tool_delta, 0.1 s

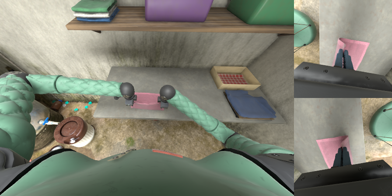R 119 643 387, 2 97 22, -6 22 -97, 3. L -113 643 406, 2 98 22, 7 -22 97, 4. Base. Head 0 55. Camera 1571, 0 82 57, 100 0 0

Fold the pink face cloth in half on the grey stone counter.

R500483498488500501497 L501517498512500500502 B500500500 E501500
